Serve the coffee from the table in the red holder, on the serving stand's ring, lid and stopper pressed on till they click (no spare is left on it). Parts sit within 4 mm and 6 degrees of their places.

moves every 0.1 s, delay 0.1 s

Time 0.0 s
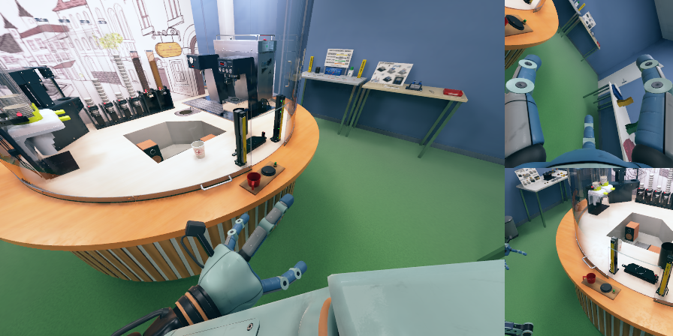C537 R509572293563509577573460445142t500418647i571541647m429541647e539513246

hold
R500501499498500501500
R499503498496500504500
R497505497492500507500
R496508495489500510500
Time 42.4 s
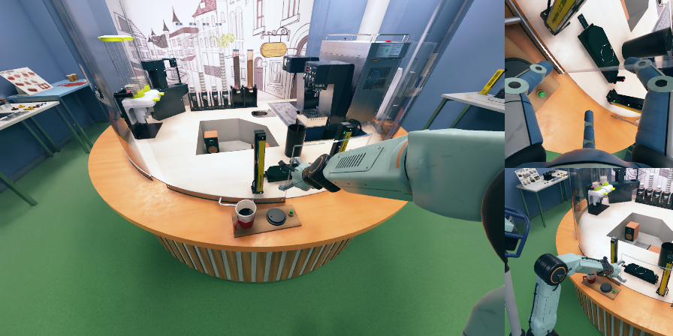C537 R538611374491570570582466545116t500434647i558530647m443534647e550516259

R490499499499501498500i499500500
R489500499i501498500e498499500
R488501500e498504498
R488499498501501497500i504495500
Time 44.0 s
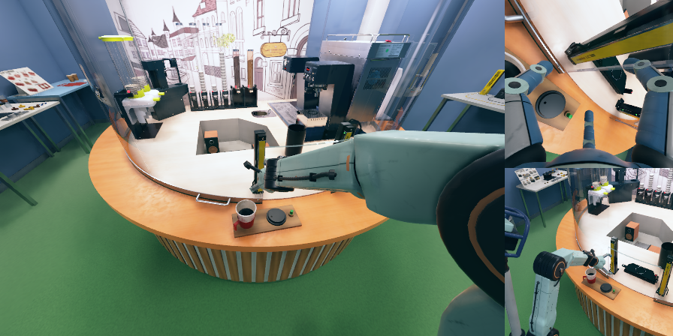C537 R512611371495571570585465540116t500434647i558528646m443534647e544518262

Ri502498500
hold
R502499499t500505500i495500500m503497500
R507499495i494501500
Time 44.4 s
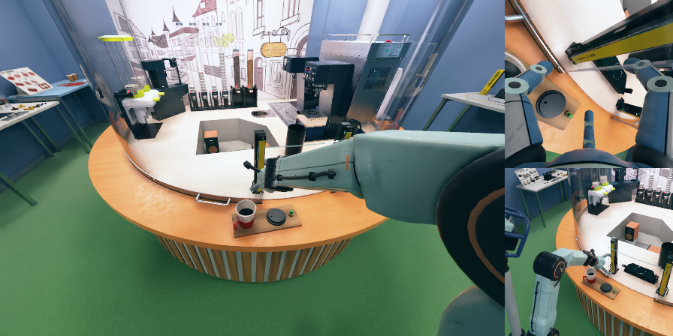C537 R512611371495571570585465540115t500435647i558528647m443533647e544518261

R513499489501499499500i494502500m504498500
R520500482501498499500t500502500m503498500
R521502479501495499500i495499500m504498500
R517504484500491498500t500499500i499500500m502499500
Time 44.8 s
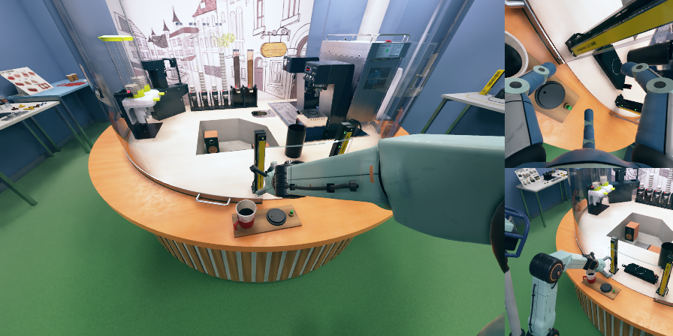C537 R519611364493570571583464543105t500439647i552530646m447530647e548515255

R512508491499487497500t500502500i495498500m504498500
R509511497498484497500t500501500i501501500m499500500
R507512501499482497500m499500500
R507511503499480497500
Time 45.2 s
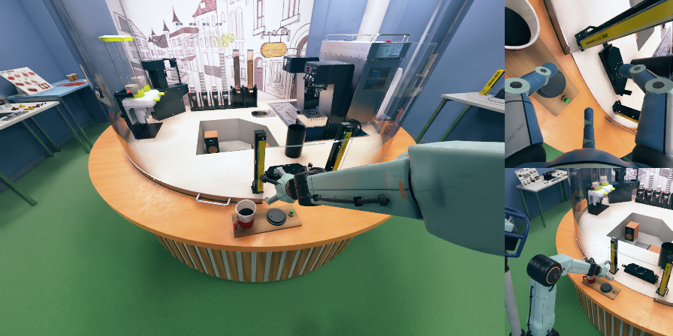C537 R523615362480572567569461562103t500440647i550529647m449529647e549515255

R508511503500479498500
R509512501499478498500
R510513499498476498500
R511514498497472499500
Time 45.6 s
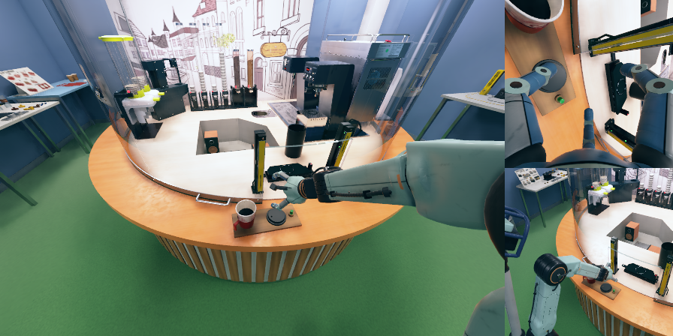C537 R526620362461573556543461581104t500440647i551530646m448530647e551517261

R513515497497470500500
R514515496498468501500
R515514496499468503500
R514513495498470504500
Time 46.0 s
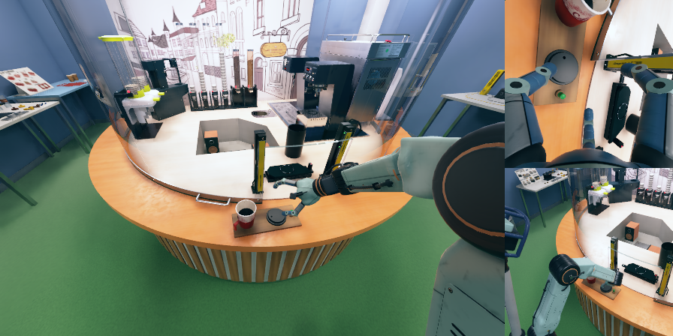C537 R531626360440574530502463593104t500440647i551530646m448530647e557524275

R512511495498474504500
R509508496499481503500
R505505497499489502500
R502502498500495501500
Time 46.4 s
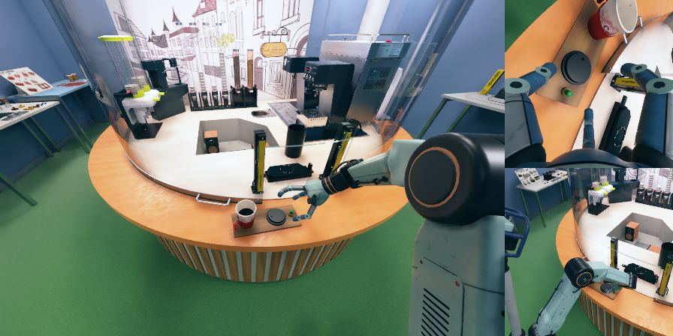C537 R535630357430571509476465591104t500440647i551530646m448530647e562532285

hold
hold
hold
hold
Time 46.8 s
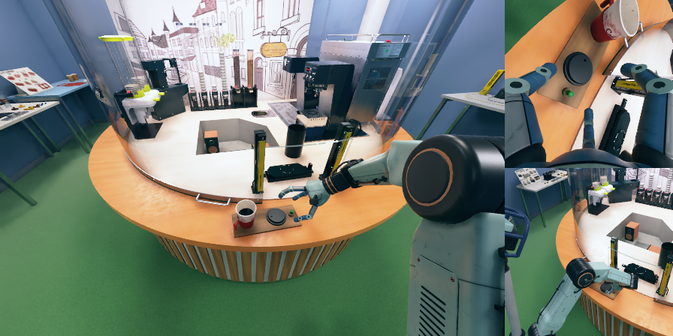C537 R535630357430571509475464590104t500440647i551530646m448530647e562532285

R495504501
R489508501
R483513502
R478518502
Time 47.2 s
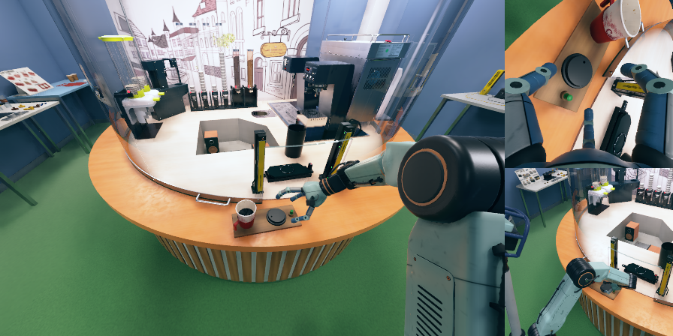C537 R531633357430571508475464590104t500440647i551530646m448530647e560533287

R477520503
R479519503
R483516502
R487514501
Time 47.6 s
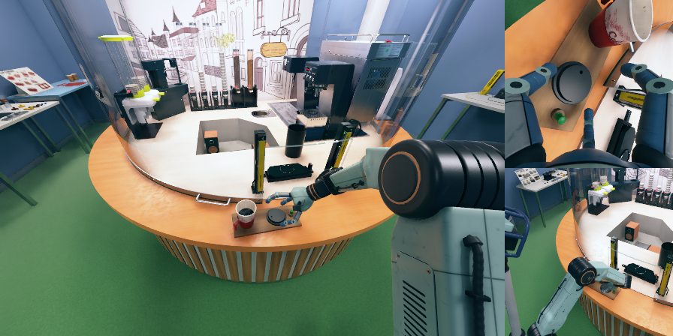C537 R522641358430571508475465590104t500440647i551530646m448530647e558537291

R491509501
R494505501
hold
R500501500
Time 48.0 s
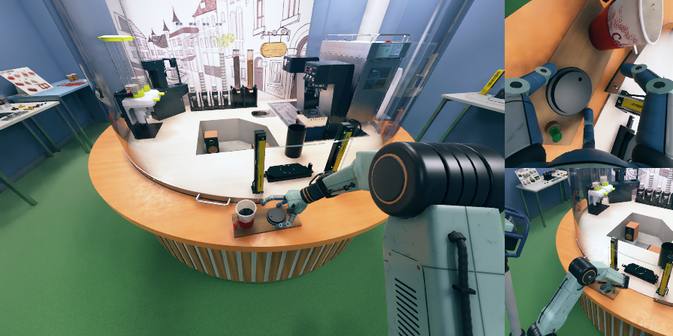C537 R519644359430571509475464590104t500440647i551530646m448530647e556538292

hold
hold
Rt500502500m511494500
Rt500516500
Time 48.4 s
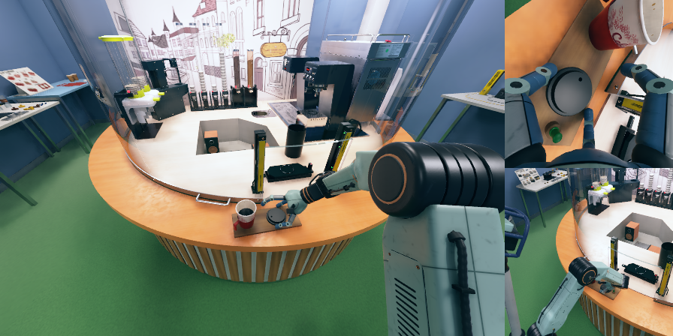C537 R519644359430571509475465590102t500440647i551530646m449529647e556538292

Rm511494500
Rt500512500m509495500
Rt500506500m510493499
Rt500503500m509493499
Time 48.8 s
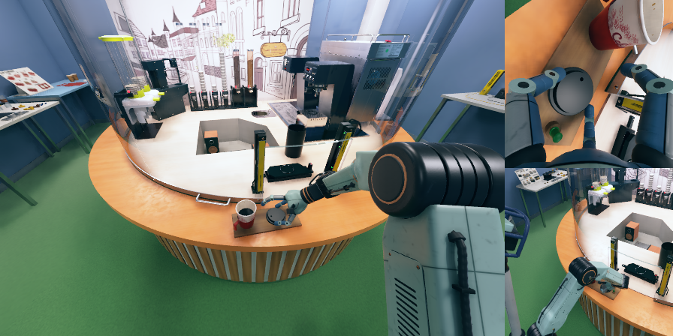C537 R519644359430571509475464590088t500453647i551530646m458526647e557538292

Rm507493499
Rm506492499
Rm505492499
hold
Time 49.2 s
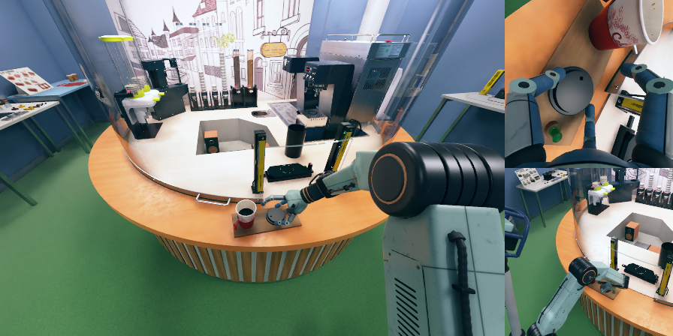C537 R519644359430571509475465590088t500452647i551530646m459526647e556538292

hold
R500497500
R499491500
R498481500500502500500
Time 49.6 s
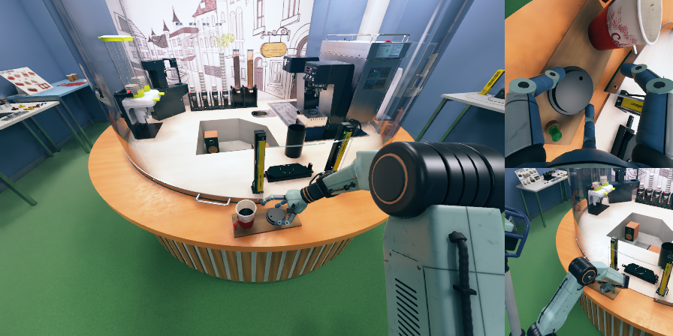C537 R519642359430571509475464590088t500452647i551530646m459525647e556537291

R495471499500504500500
R491461498500506501500
R486455497500507501500
R479457495500508500500
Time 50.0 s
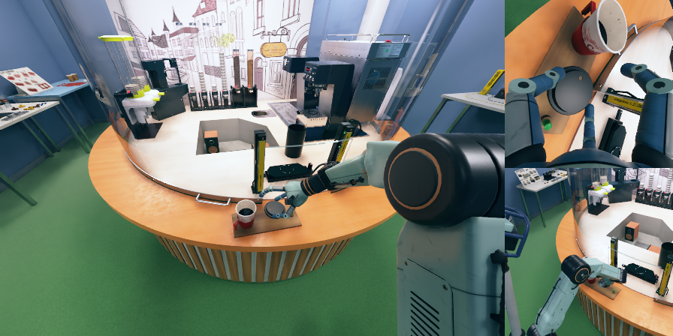C537 R516627358431571514483464592088t500452647i551530646m459525647e554528281

R472462493500507500500
R466475492500505501500
R464487493500503501500
R471498495
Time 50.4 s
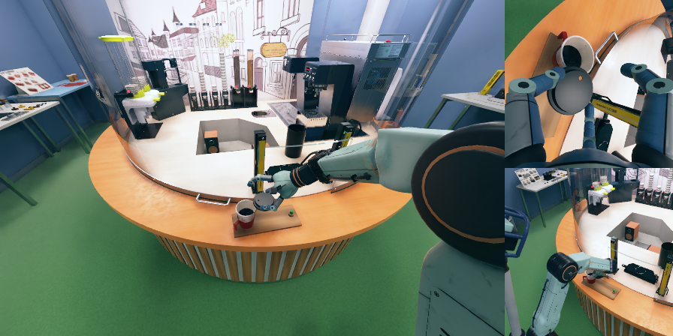C537 R502615355432571520491464593088t500452647i551530646m459525647e550522271

R480502497500501500500
R491502498
hold
R500500500
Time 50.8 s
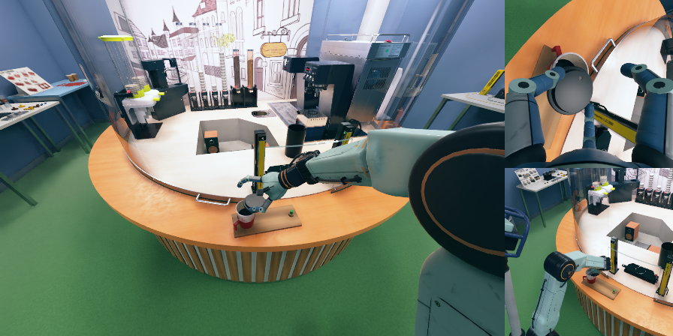C537 R497616354432571521492464593088t500452647i551530646m459525647e548522270

hold
R499501500500499501500
R495502497501499505500
R491503495503500508500
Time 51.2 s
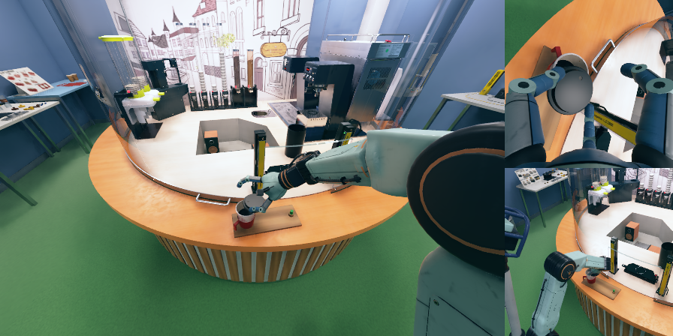C537 R496616353430568521492464593088t500452647i551530646m459525647e548522271

R489503494503500510500
R489504495503500510500
R493505497502500506500
R498506499
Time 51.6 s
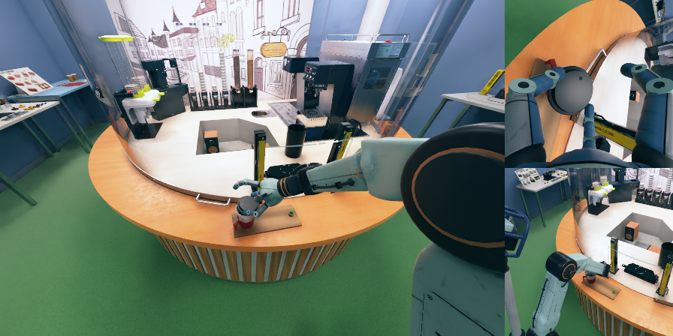C537 R492618351422558523497459591088t500452647i551530646m459525647e548523272

R500506500500500501500
R499504500
R498502501
R496501501
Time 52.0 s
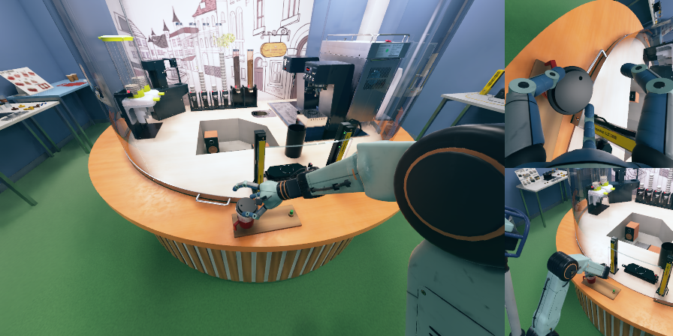C537 R491619352422558523497459591088t500452647i551530646m459525647e548524274

R495500501
R496500501500500499500
R496501501499500497500
R496501502498500494500
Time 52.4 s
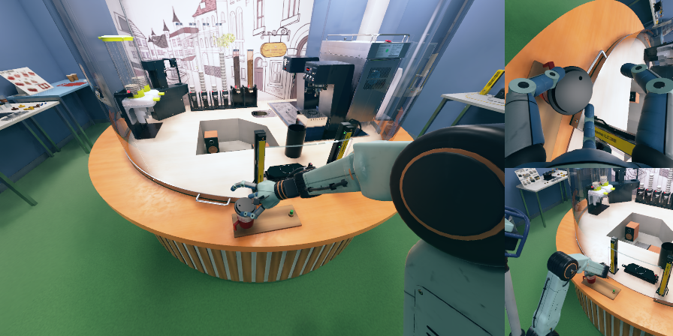C537 R489620352423559523497460592088t500452647i551530646m459525647e547524274

R496501502498500493500
R495502501498500493500
R496503501498500493500
R496503501498500493500
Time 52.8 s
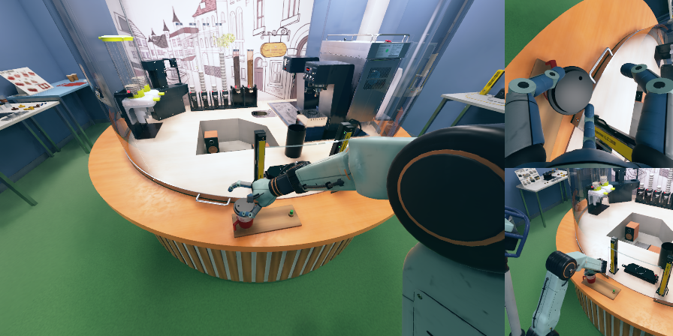C537 R488621352430568521492463593088t500451647i551530646m459525647e546523273

R497502501
R499501501499501498500
hold
R500501500500500500500
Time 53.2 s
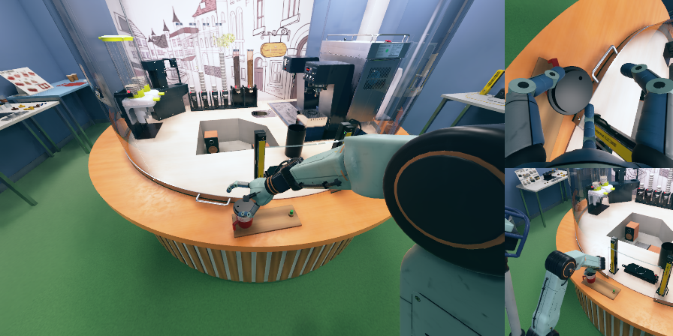C537 R487621353433571520491465593088t500451647i551530646m459525647e545523273

hold
hold
Rt500502500m503497500
Rt500499500m500499500
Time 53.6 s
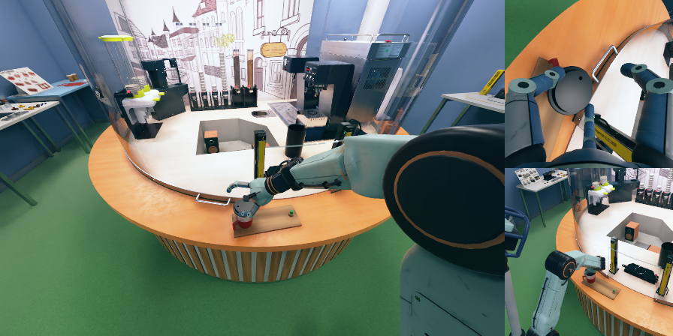C537 R487621353433571520491465593088t500451647i551530646m459525647e545524273

Rt500498500i502501500m498501500
R500500500t500495500i504502500m496502500
R504495499t500488500i507504500m488506500
R509489497t500486499i503502500m490505500
